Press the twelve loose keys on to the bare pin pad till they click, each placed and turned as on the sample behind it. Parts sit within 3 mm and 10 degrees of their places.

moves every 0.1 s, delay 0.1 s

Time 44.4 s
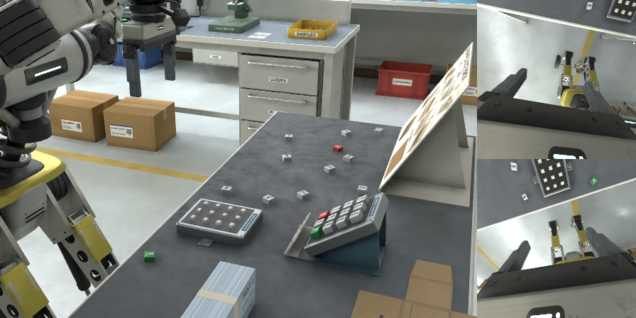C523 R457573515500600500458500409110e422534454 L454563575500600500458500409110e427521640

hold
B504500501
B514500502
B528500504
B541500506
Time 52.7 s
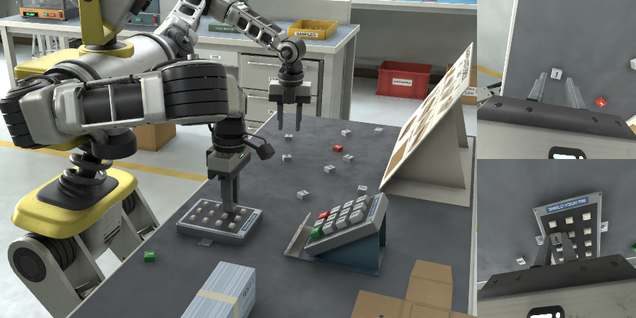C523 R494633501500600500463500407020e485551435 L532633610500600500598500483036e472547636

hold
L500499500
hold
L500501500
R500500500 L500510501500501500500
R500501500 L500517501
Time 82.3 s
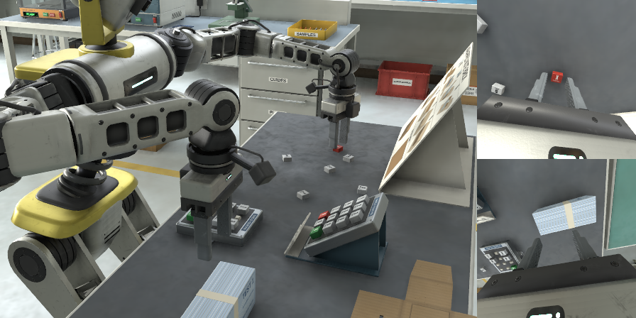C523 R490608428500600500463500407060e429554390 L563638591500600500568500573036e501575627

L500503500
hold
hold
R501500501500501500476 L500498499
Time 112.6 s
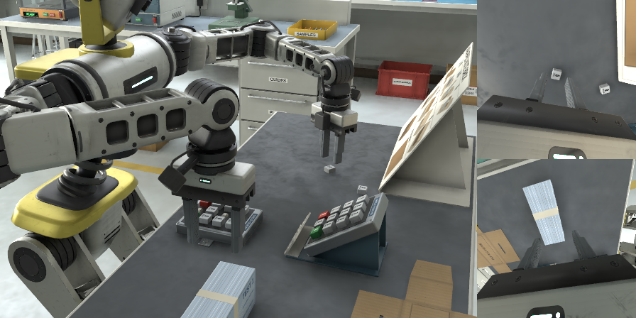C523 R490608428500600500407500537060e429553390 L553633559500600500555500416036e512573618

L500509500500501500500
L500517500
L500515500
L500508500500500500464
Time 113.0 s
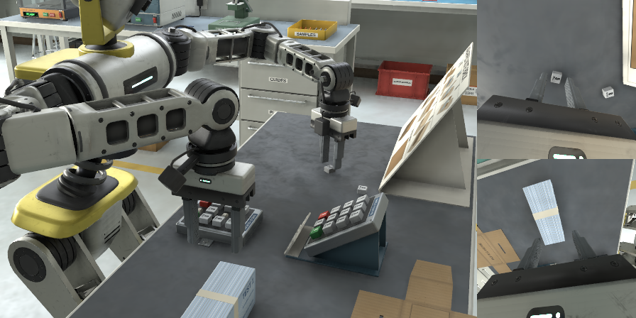C523 R490608428500600500407500537060e429553390 L553638559500600500554500416036e512574618

L500503500
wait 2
L500500500
L500496500
L499491499
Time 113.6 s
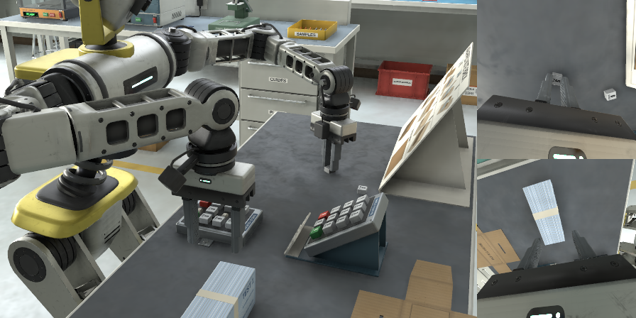C523 R490608428500600500407500537060e429553390 L553638559500600500554500416018e512574618

L495488495500499500500
L488487488500497500500
L477484476500493500500e506495494
L466482466500490500500e511493488
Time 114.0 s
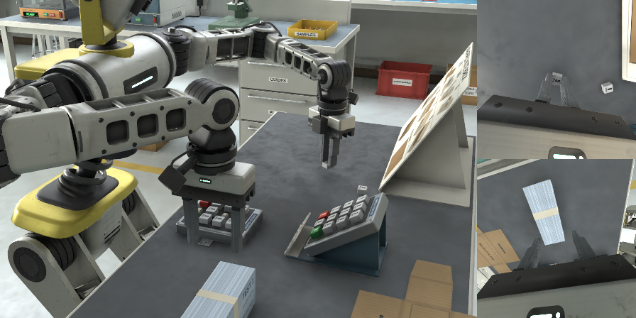C523 R490608428500600500407500537060e429553390 L550633555500600500557500418018e513573617

L458484458501488500500
L453488454500487501500
L452491452500487501500
L452494452500486500500
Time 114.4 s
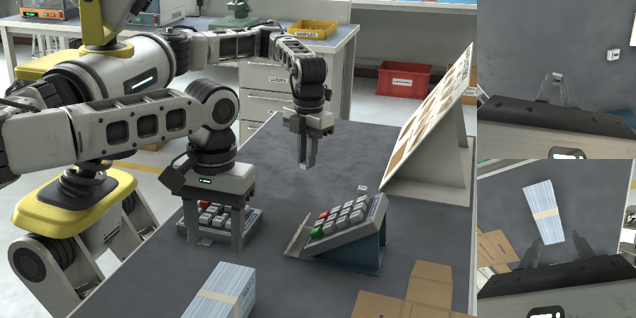C523 R490608428500600500407500537060e429553390 L534627539500600500569500428018e519572609

L452496452500486500500
L452497452499486500500
L452499451499486501500
L452502453499486501500e510502431
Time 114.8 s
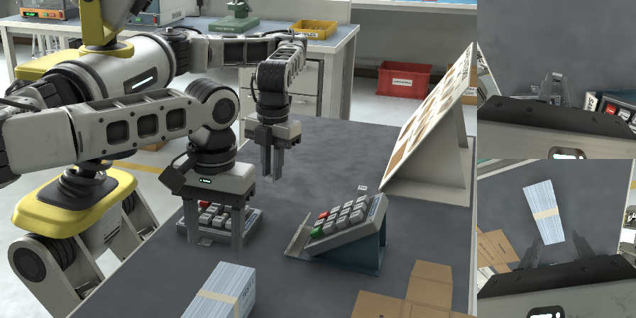C523 R490608428500600500407500537060e429553390 L511625515501600500584500445018e532574580

L457504458500487500500
L465505465500489500500
L476507475499493501500
L486507485499496501500
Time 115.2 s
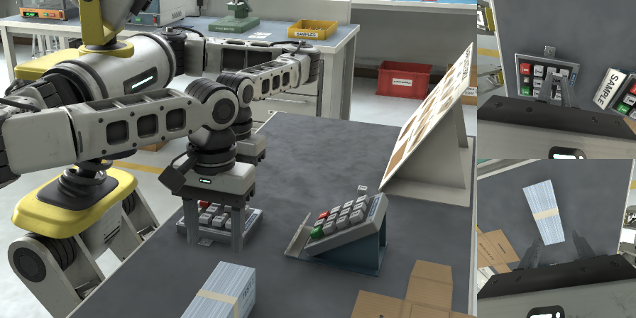C523 R490608428500600500407500537060e429553390 L494627497500600501592500461018e533575557

L493504494
L498501498500499500500
hold
hold
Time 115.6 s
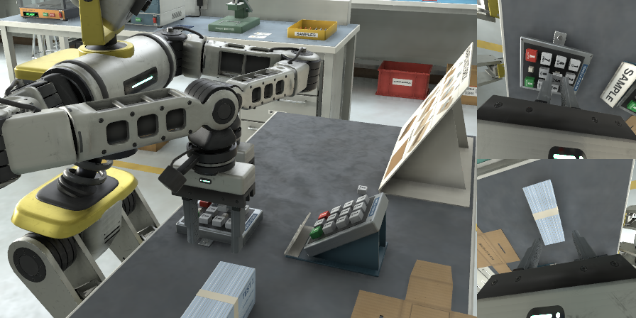C523 R490608428500600500407500537060e429553390 L491628495500600500593500463018e532576554

L501505500
L501509501
L500508501
L500506500
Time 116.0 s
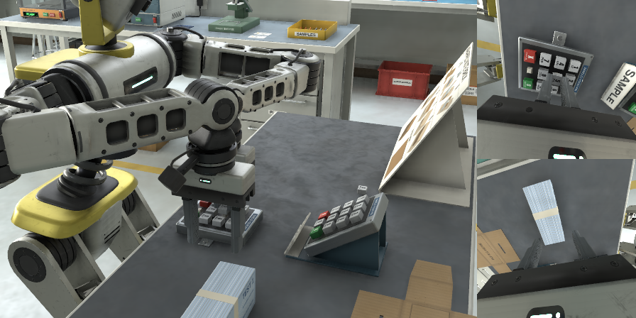C523 R490608428500600500407500537060e429553390 L492630495500600500593500463018e532577554

hold
hold
hold
L500500500500500499515
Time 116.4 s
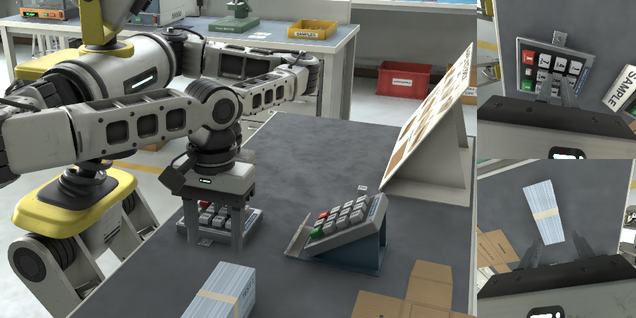C523 R490608428500600500407500537060e429553390 L492632495500600500593500463018e532578555

L500500500500500499505
hold
hold
L501499500
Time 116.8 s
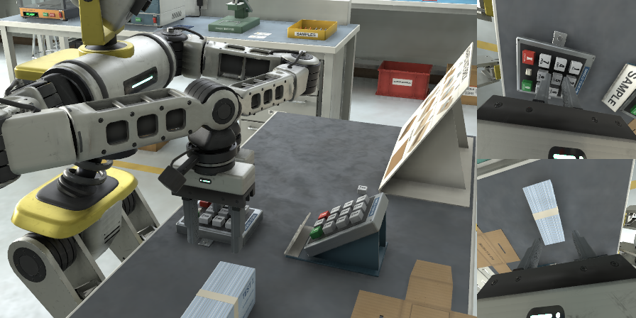C523 R490608428500600500407500537060e429553390 L492631495501600500593500463023e532578554

L500497500
L500496500500500500484
hold
hold
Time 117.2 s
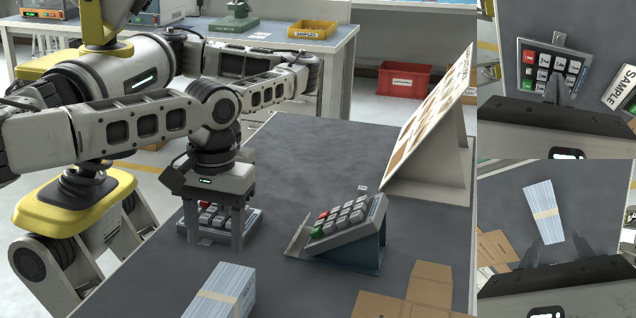C523 R490608428500600500407500537060e429553390 L492630495501600500593499463003e532577554

hold
L500503500
L500507500
L500508500
hold
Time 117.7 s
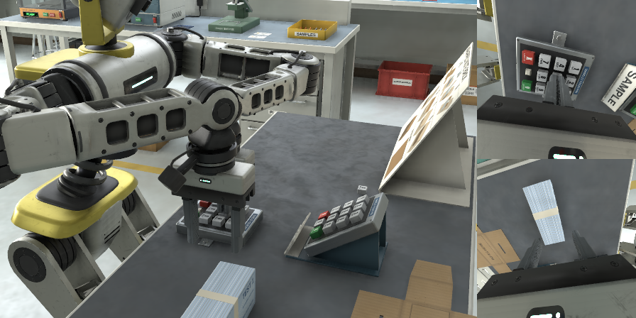C523 R490608428500600500407500537060e429553390 L492632495501600500593500463003e532578554

hold
L500498500
L502491501500501500532
L510487505500506500500
L521488510500512500500
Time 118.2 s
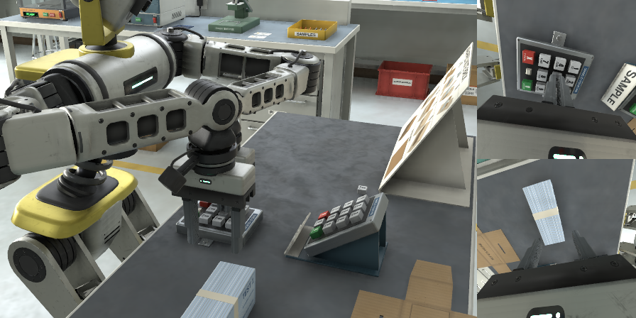C523 R490608428500600500407500537060e429553390 L492629495500600500592500461033e532576556

L534491515500519500500
L544494520500525500500
L552497524500530500500
L556498525500533500500
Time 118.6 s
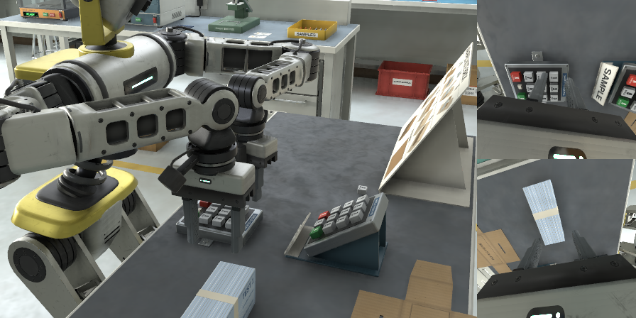C523 R490608428500600500407500537060e429553390 L506626502500600500579500439035e533574568

L557499526500534500500
L557500526500534500500
L557502526500534499500
L557503526500534499500
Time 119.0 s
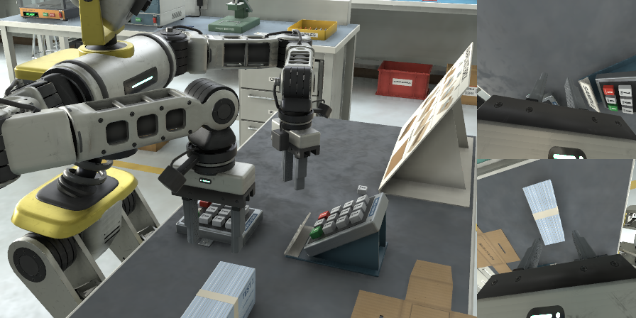C523 R490608428500600500407500537060e429553390 L533625515500600499535500406035e530573588

L557505526501534499500
L556506525501533500500
L549509523500529500500
L540511519500524499500
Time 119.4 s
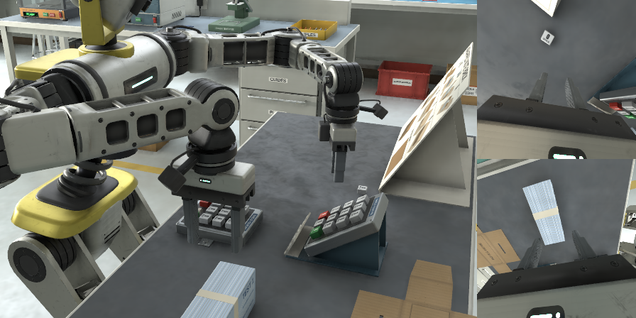C523 R490608428500600500407500537060e429553390 L555627525499600500492500400035e528573592

L527512512500517499500
L516511506500510499500
L507507502500505499500
hold
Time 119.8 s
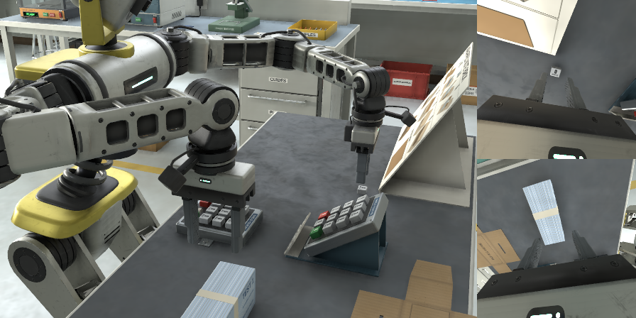C523 R490608428500600500407500537060e429553390 L567632532500600500466499406035e528574592

L500500500
hold
L500501500
L500509500
L500517500
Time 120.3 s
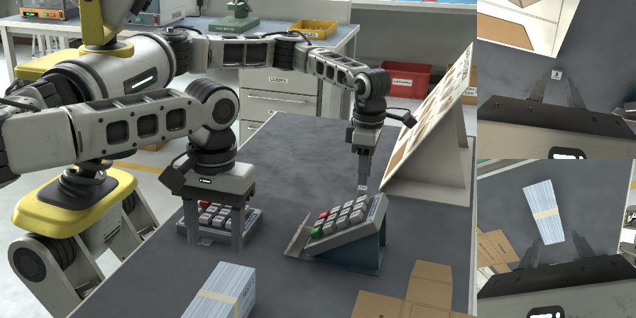C523 R490608428500600500407500537060e429553390 L568633532500600500465500406035e528575592

L500515500
L500507500500500500464
L499503500
hold
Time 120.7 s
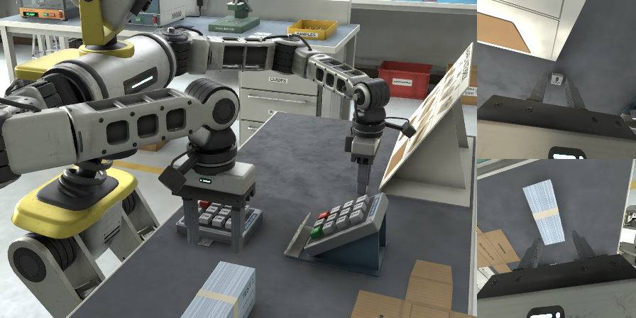C523 R490608428500600500407500537060e429553390 L568638532500600500465500406020e528577592

L500501500
L500500500
L500496500
L499491500
L494489498
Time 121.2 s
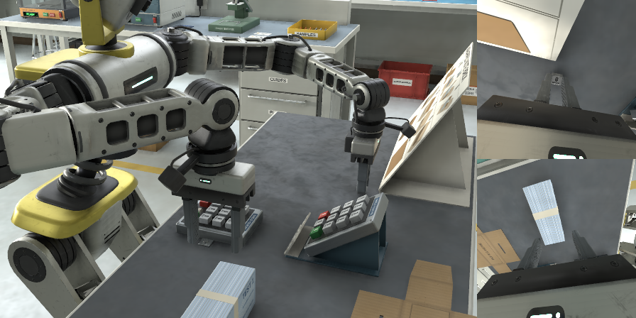C523 R490608428500600500407500537060e429553390 L568638532500600500465500406020e528577592

L486488495e500493502
L472485490e499490505
Re500497501 L458483486
L449485483501501501500
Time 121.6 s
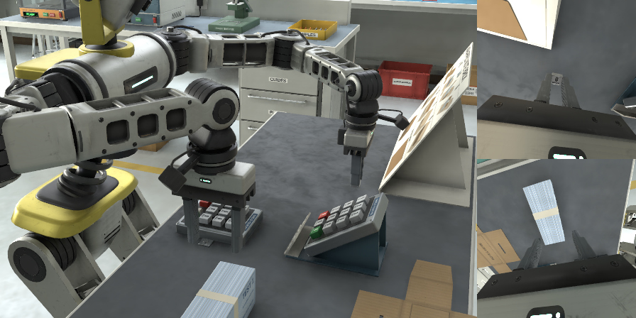C523 R490608428500600500407500537060e429552390 L559631528501600500465500406020e528573594

L444488481
L442491480
L441493480
L440495480
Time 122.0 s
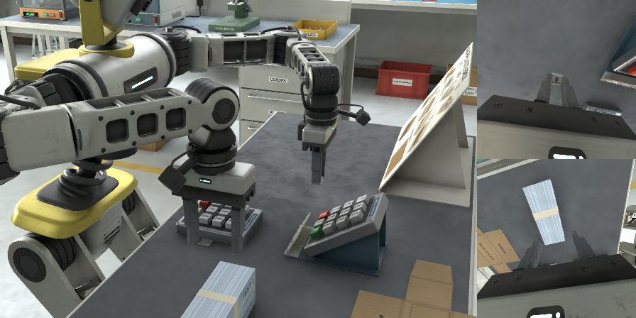C523 R490608428500600500407500537060e429552390 L538627521500600500464501407020e528572592

L441497480
L441498480
L441499480
L441501480
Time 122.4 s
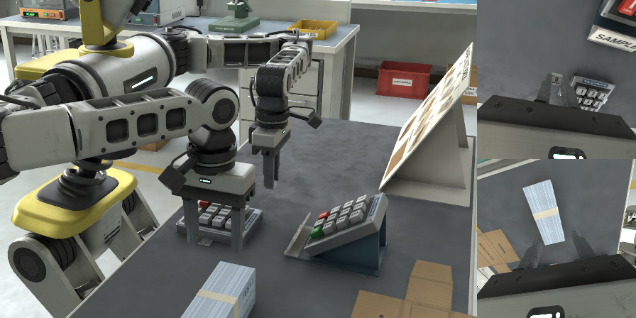C523 R490608428500600500407500537060e429552390 L509625511500600501464501407020e533572576

L442502480
L448504482
L457505485
L470506490
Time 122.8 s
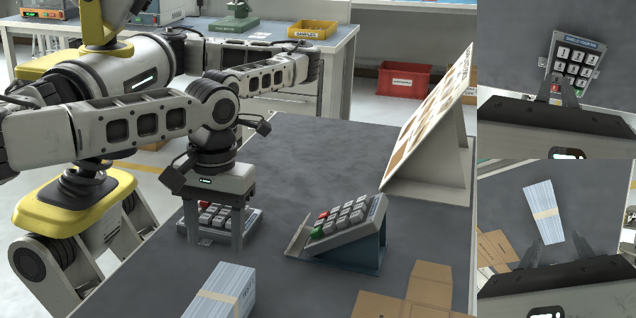C523 R490608428500600500407500537060e429552390 L488626503500600501464501407020e533574559

L482506494499501500500
L492504497
L497502499
hold
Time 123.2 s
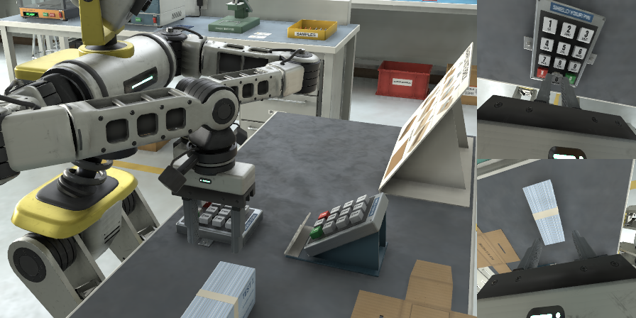C523 R490608428500600500407500537060e429552390 L479628500500600500463500407020e531576549

hold
L501504501
L501508501
L501508500
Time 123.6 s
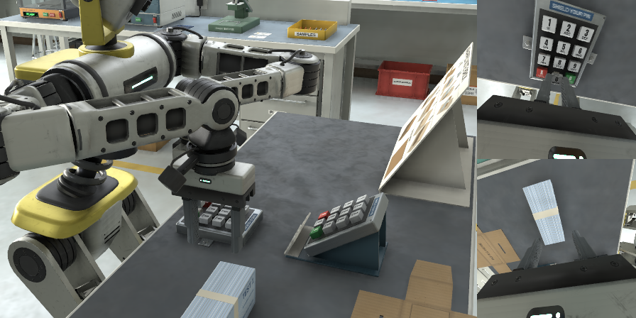C523 R490608428500600500407500537060e429552390 L479629500500600500463500407020e531577549

L501505500
L500503500
L500501500
L500500500501500500500
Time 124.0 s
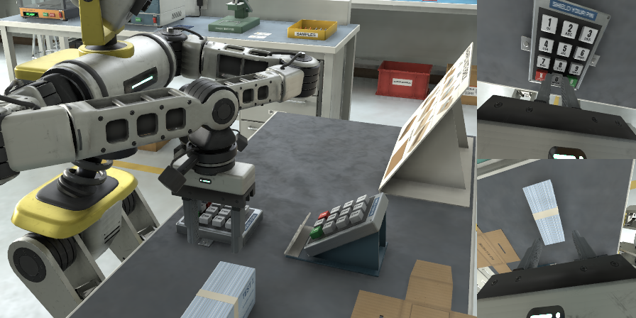C523 R490608428500600500407500537060e429552390 L479631500500600500463500407020e531578549

hold
hold
L500500500500500500515
L500500500500500500505
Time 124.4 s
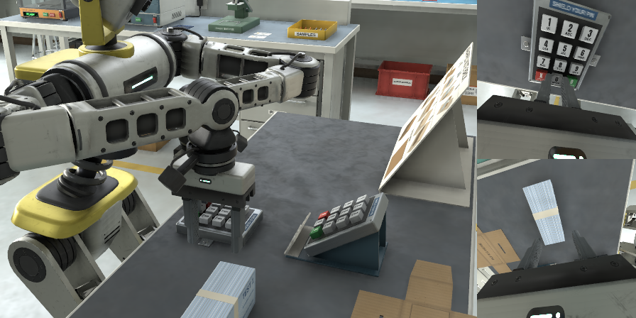C523 R490608428500600500407500537060e429552390 L479631500500600501463501407020e531578549

hold
hold
hold
L500498500
L500496500500500500482
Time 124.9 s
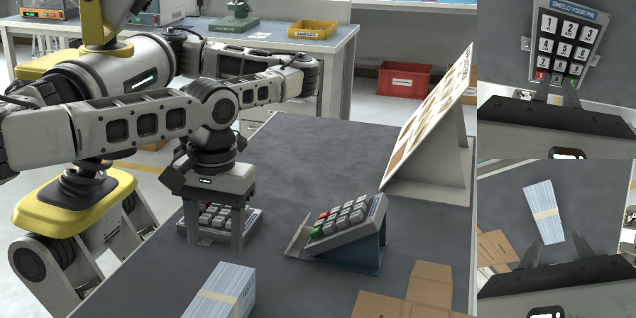C523 R490608428500600500407500537060e429552390 L479631500500600501463501407025e531578549

hold
hold
L500504500
L500508500
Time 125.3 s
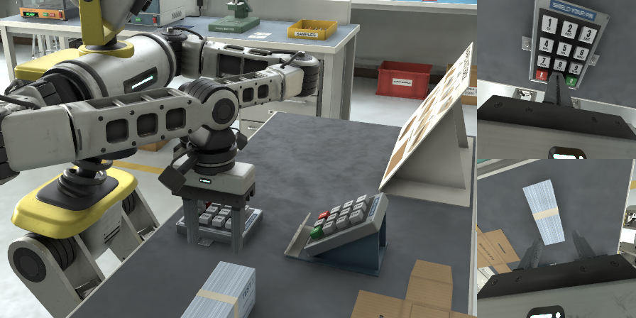C523 R490608428500600500407500537060e429552390 L479630500500600501463501407003e531577549

L500507500
hold
hold
L500497500
L501489500500500500540
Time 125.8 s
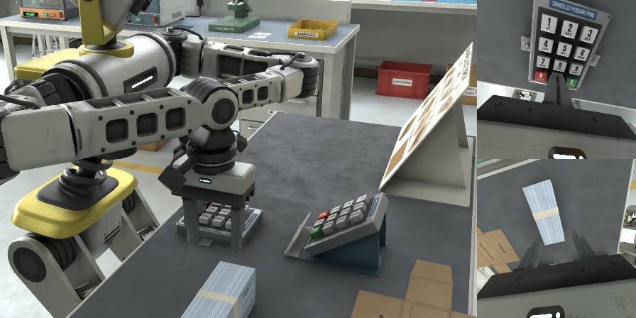C523 R490608428500600500407500537060e429552390 L479632500500600500463500407003e531578549

L501479500500500500540
L501471501500500500540
L504460503500500500540
Re500499500 L509452506500500500540e503469511
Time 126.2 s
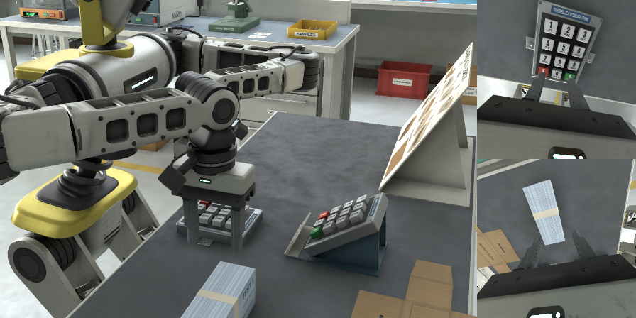C523 R490608428500600500407500537060e429552390 L479623500500600500463500407045e531573549

L516455511500500500535
L520464514e503473529
L519480513e502479529
L515494509e501490522
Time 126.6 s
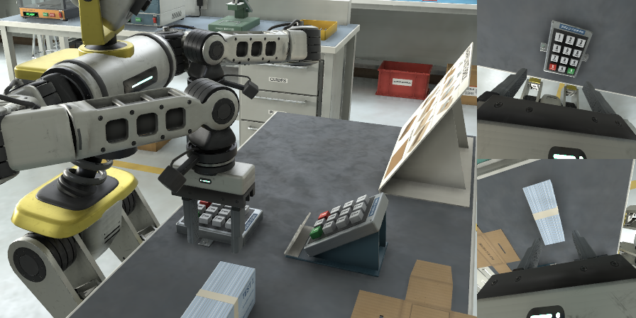C523 R490608428500600500407500537060e429552390 L485605504500600500463500407110e533561557

L508500505
L503500502
hold
hold
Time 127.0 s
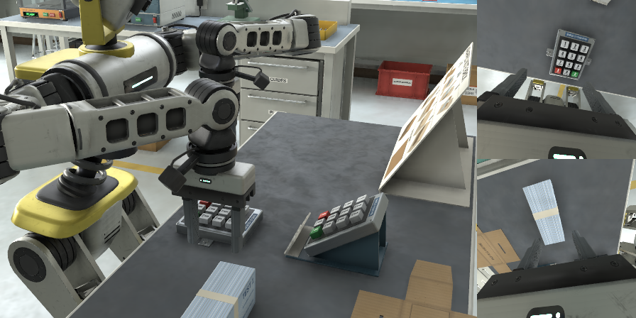C523 R490608428500600500407500537060e429552390 L489603507500600500463500407110e533558563

hold
hold
hold
hold
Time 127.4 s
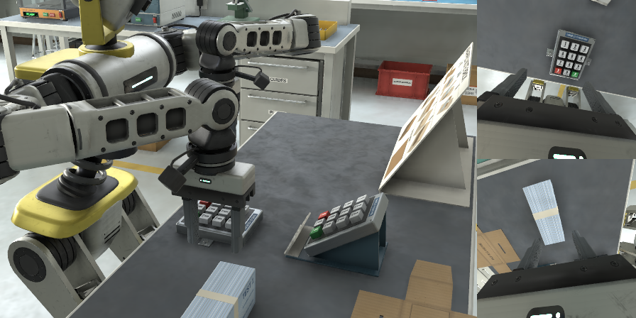C523 R490608428500600500407500537060e429552390 L489603507500600500463500407110e533558563

hold
hold
hold
hold
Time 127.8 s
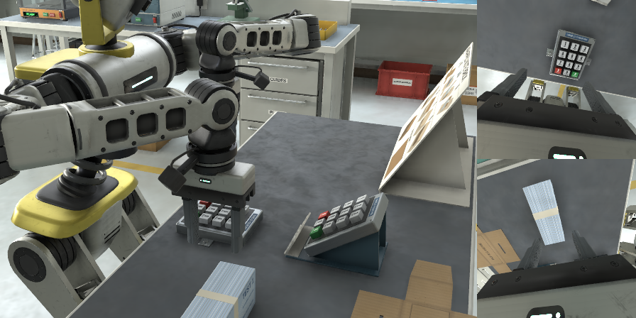C523 R490608428500600500407500537060e429552390 L489603507500600500463500407110e533558563

done
